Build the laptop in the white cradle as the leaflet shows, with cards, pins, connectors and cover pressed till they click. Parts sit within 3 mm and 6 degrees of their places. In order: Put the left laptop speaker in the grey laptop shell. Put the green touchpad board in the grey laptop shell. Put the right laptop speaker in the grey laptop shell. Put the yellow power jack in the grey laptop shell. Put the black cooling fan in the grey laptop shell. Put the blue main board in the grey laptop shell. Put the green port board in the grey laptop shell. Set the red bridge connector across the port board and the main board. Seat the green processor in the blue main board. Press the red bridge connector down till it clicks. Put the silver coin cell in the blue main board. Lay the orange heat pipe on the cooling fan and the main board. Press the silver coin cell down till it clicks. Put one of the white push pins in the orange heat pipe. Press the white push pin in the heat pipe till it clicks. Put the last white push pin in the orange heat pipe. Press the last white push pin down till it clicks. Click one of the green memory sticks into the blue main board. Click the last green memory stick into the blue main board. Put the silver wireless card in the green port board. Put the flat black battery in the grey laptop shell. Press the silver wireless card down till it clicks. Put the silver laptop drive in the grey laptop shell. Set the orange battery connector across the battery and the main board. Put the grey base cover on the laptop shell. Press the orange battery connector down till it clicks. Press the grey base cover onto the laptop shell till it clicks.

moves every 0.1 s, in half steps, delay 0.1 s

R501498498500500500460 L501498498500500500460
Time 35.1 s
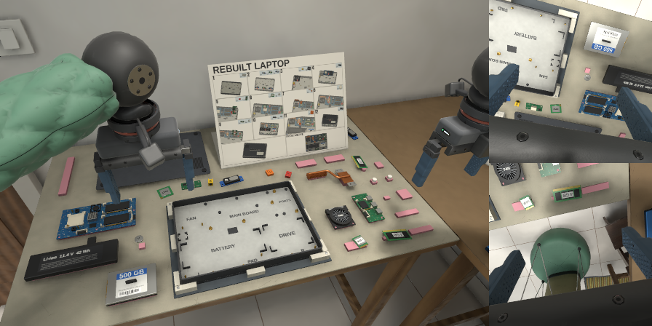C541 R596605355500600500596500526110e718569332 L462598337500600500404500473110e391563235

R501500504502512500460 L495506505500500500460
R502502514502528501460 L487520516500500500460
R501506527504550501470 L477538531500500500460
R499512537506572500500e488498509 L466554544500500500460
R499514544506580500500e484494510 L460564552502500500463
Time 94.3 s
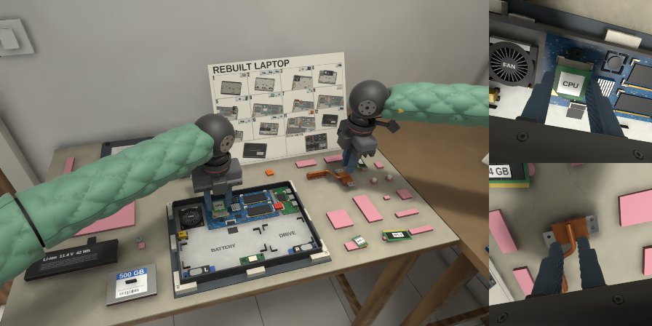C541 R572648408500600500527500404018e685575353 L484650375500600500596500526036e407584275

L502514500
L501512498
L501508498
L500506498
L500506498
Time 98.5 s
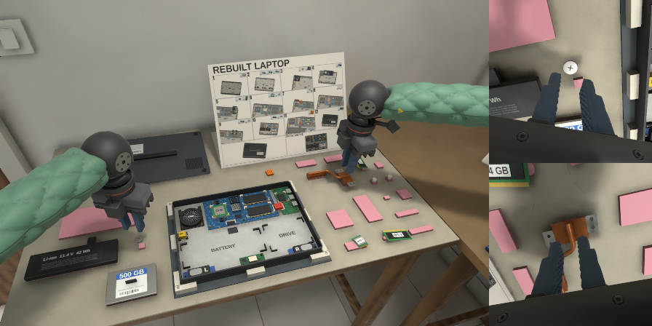C541 R571648408500600500527500404018e685575353 L437648356500600500599500484023e389586239

L501522498
L501516498500500500500
hold
hold
hold
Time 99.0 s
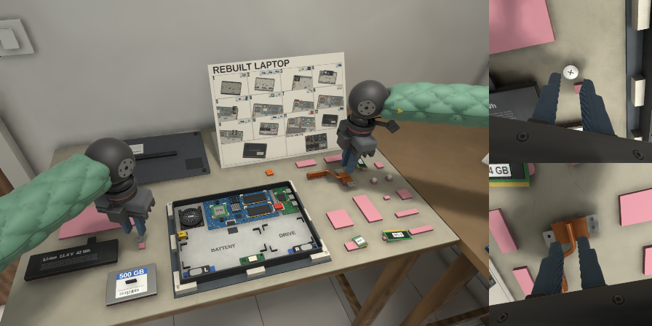C541 R571648408500600500527500404018e685575353 L437652356500600500599500484023e389587239

L504514499
L502530501e507510519
Re489506505 L502532500500498500500e505508519
L502524500
L501512498
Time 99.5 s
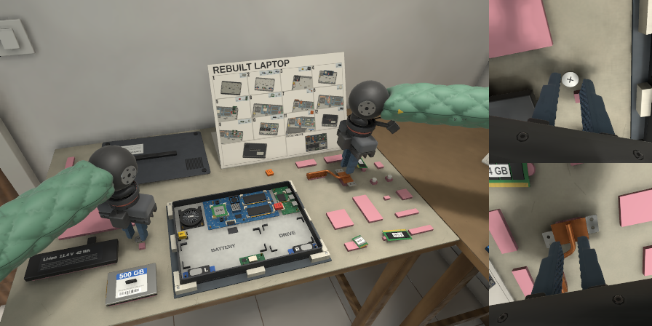C541 R571648408500600500527500404018e685575353 L437658356500600500599500485023e389588240

L501508498
hold
hold
L504496499500500500488
hold
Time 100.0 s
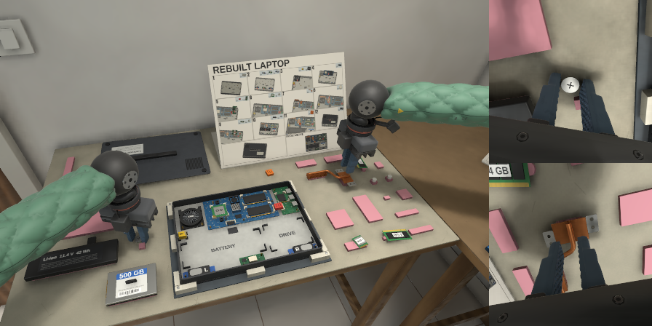C541 R571648408500600500527500404018e685575353 L437660356500600500599500485023e389589240

L501496498
hold
L502492500
L502476500500498500500
L506456500500494500492
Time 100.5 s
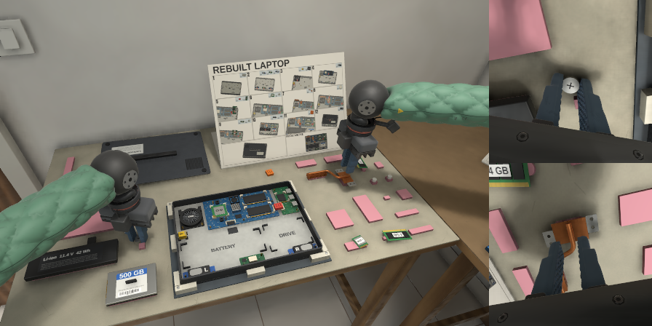C541 R571648408500600500527500404018e685575353 L437658356500600500599500485018e389588240

L522438507500488500500
L542430518500486500500
L566448531500484502500e527476565
L587468540500484502500e535482582
L598484545500484500500e542494592
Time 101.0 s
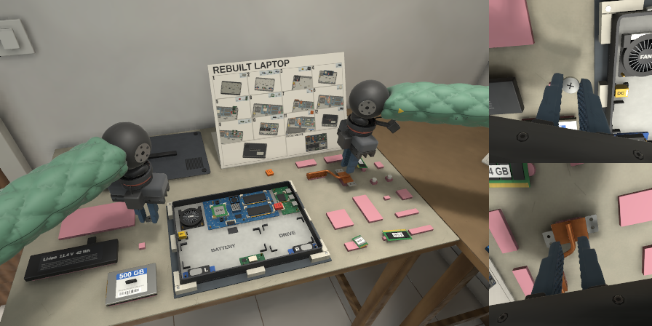C541 R572648408500600500526500404018e685575353 L450645363499600500600501498018e393583250

L596494546500484498500e543500588
L598496545500484500500e550496592
L599496547502484500500e555500593
L598496545502484500500e555502587
L594498544500484500500e559504586
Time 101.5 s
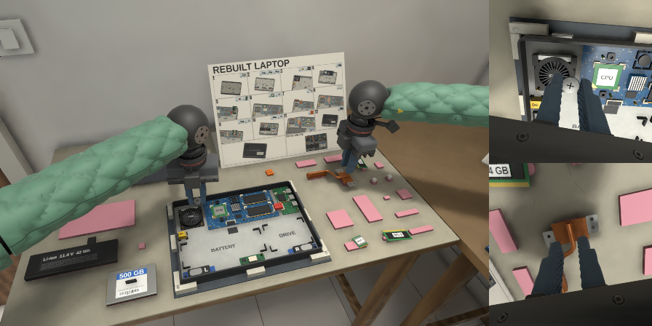C541 R571648408500600500527500404018e685575353 L476644376500600500599500514018e405581271

L589504541500486500500e560508582
L575510535502486500500e552510567
L552520524502488500500
L527526510500490500500
L509516502
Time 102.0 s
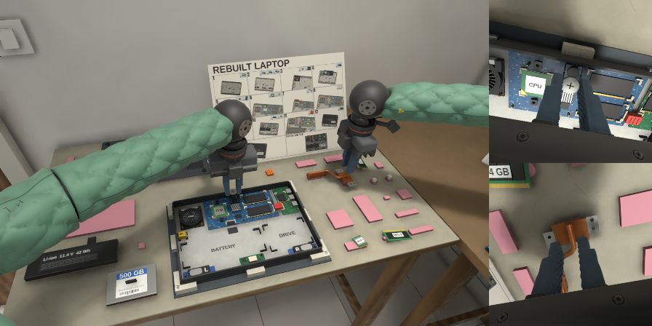C541 R572648408500600500527500404018e685575353 L494649385500600499597500526018e415582285

hold
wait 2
L500498498
hold
hold
L497498497
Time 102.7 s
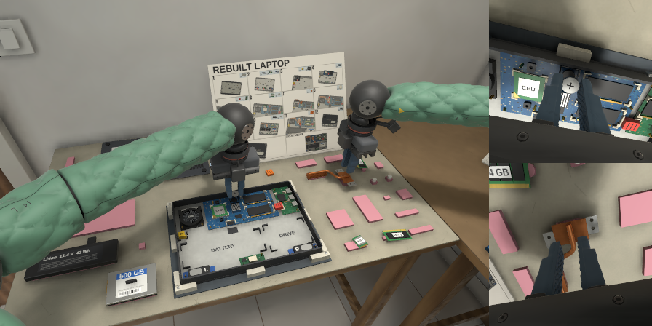C541 R572648408500600500526500404018e685575353 L494650385500600500597500526018e416583286

hold
hold
hold
R501514498 L500504498502498500500
R501530498 L500510498
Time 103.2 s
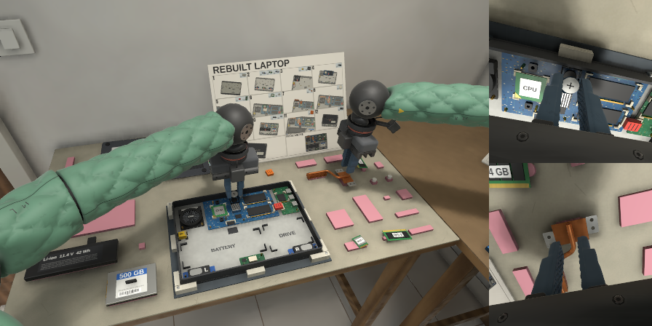C541 R572648408500600500527500404018e685575353 L493650385500600500596500526018e415583285

R501534498500502498500 L500512498
R501526498 L500510498
R501514498502500500500 L500508498
R501504498 L500504498
L501504498
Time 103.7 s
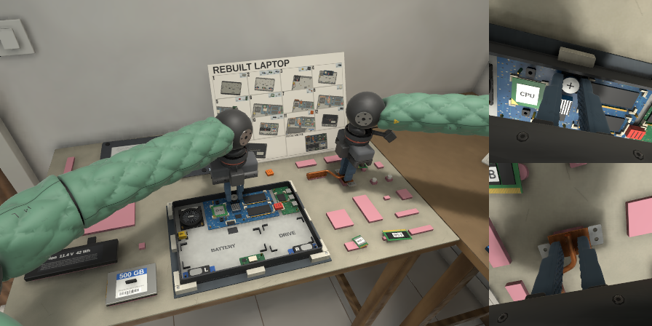C541 R572655408500600500526500403018e685578354 L493654385500600500596500527018e415585285

L500504498
L500504498
hold
hold
R500498498500500500482 L500504498500500500510
L500502498500500500505
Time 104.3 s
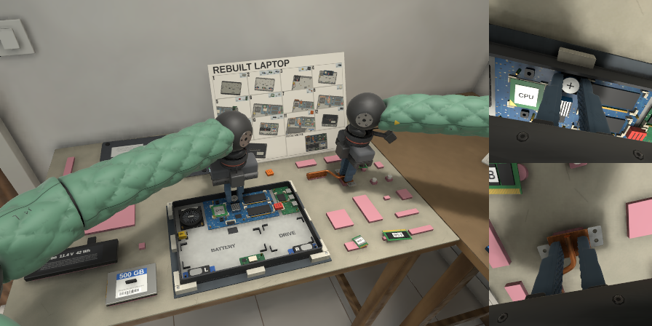C541 R572656408500600500526500403018e685578354 L493654385501600501596499527018e415585285

hold
L500504498
R500496498
hold
L500498498
L499490496
L499486496
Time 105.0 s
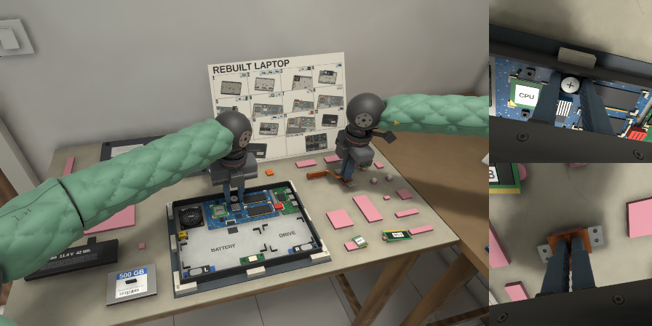C541 R572656408500600500526500403005e685578354 L493654385501600501596499527023e415585285

L501486498
L501492498
hold
L500496498500500500484
hold
hold
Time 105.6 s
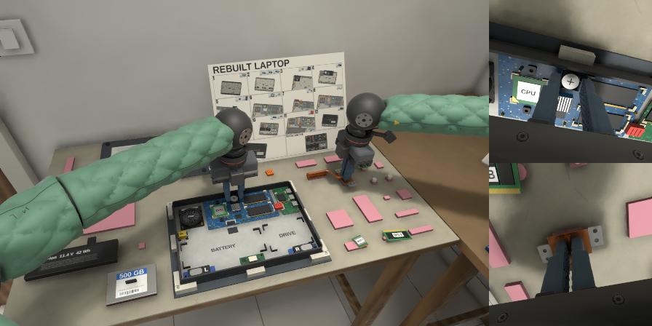C541 R572656408500600500526500403005e685578354 L493652385501600501596499527023e415585285

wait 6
L501496498
hold
hold
hold
L500508498e509504510
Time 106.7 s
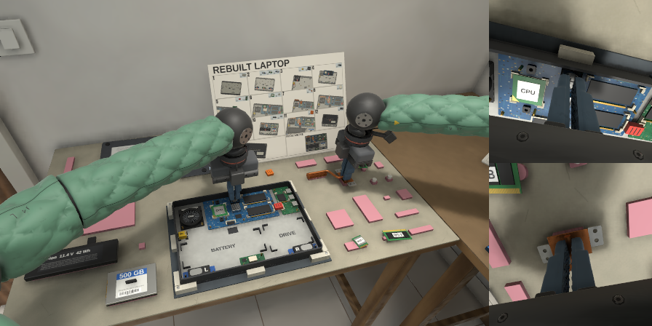C541 R572656408500600500526500403005e685578354 L493652384501600501596499527005e415584285

L500520498
L500524498
L500526498
L500528498
L500526498
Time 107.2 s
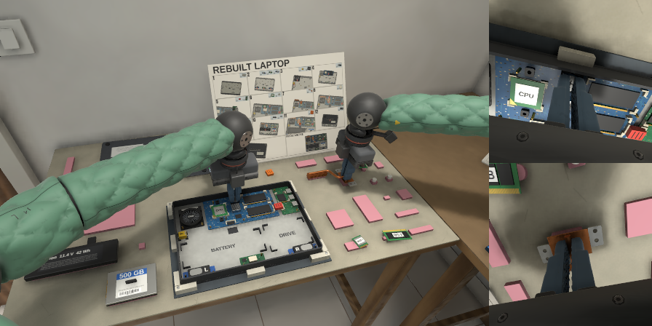C541 R572655408500600500526500403005e685578354 L493654385500600501596499527005e415585285

L500514498
L500502498
L500498498
hold
hold
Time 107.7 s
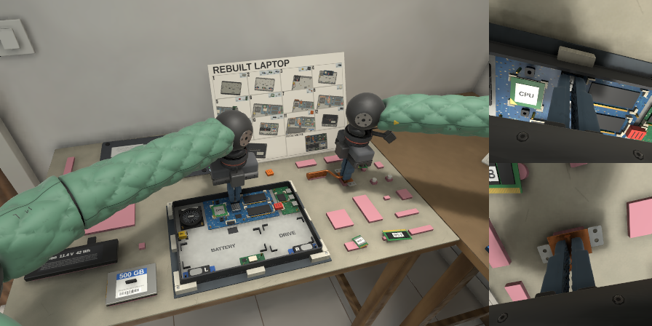C541 R572656408500600500526500403005e685579354 L493654385501600500596499527005e415585285

R499474496 L499476496500490500500
R495452495 L492456494500478500500
R474436488 L465452478502468500500e484480479
R447436477e452472514 L433462464502460500540
R417454467 L410476453500456500540
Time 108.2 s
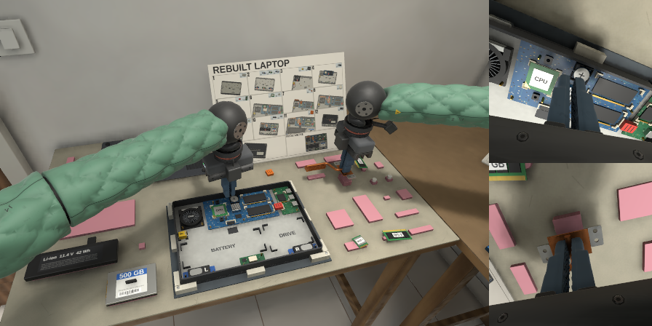C541 R566645406500600500526500403005e681573354 L486645381500600501588499548005e410580278

R397474462 L398490448498454500540
R393494459 L396498448500454500540
R393498459e401502525 L396498448500454500540e454508427
R395498459e400502521 L400496447500456500524e459504430
R395496459e398506520 L400494447500454500500e463508427
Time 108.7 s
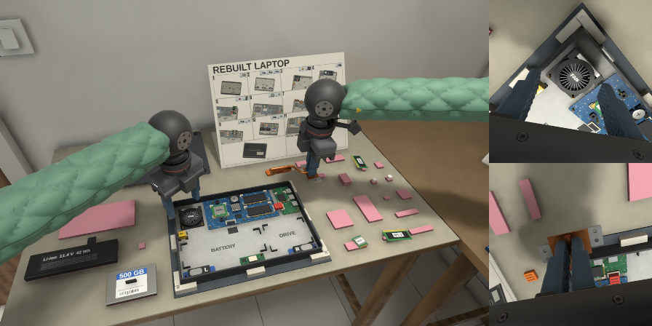C541 R538642396501600500526500403005e659570360 L458645367500600501560499580069e396581256

R395498459e397508516 L399498445498454500500e468512430
R396498458e396510512 L400498447498454500500e472512433
R397496460e395510508 L401498451500456500500e477512436
R395496461e390512505 L398496450500454500500e479510433
R397496460e391512501 L402496447498456500500e484512436
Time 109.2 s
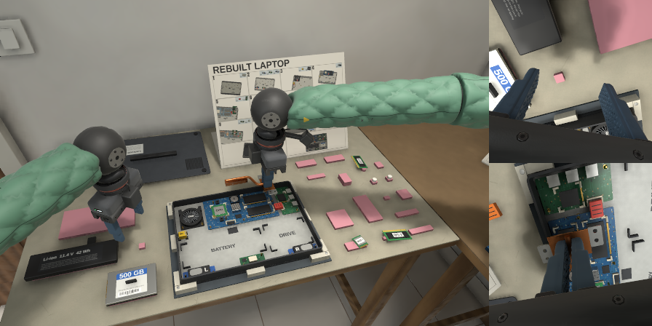C541 R508642385501600500526500403005e632569362 L430645353501600501520499598069e387583233

R396500458e389514495 L402496447499454502500e482512438
R406504462 L409502451500454502500e487516448
R420510469 L421506458500458500500e491512457
R447520478 L445516471500464500500
R474528486 L471520485500474500500
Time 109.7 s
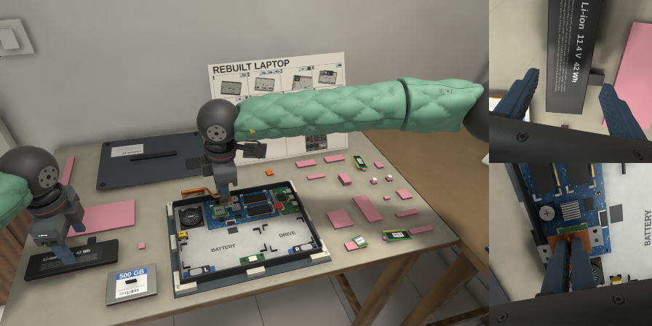C541 R485645376501600500526500403005e610572360 L407648341501600501480499598069e383586216

R491512496 L491510496499488502500
R500504498
L503496497500500500500
hold
hold
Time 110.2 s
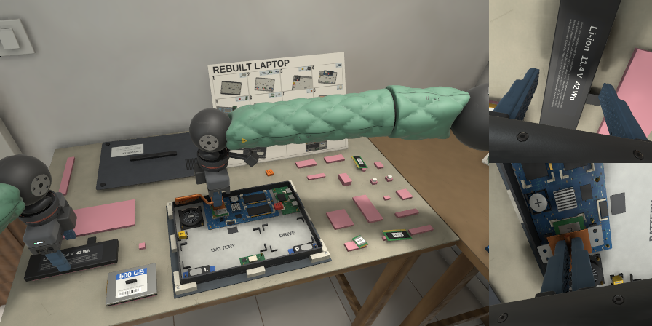C541 R483647375500600500526500403005e608573360 L405649340500600500474500597069e383586215

hold
R506496500 L504496501
L507494502
R506496500
hold
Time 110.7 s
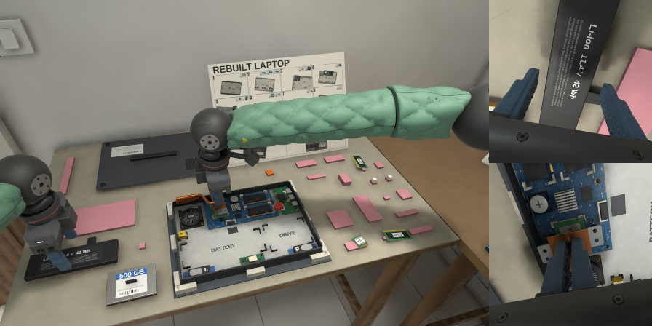C541 R484647375500600500526500403005e609573360 L406649341500600500474500597069e383586216

hold
hold
R501506496
R501516496
R501520498
R501518498
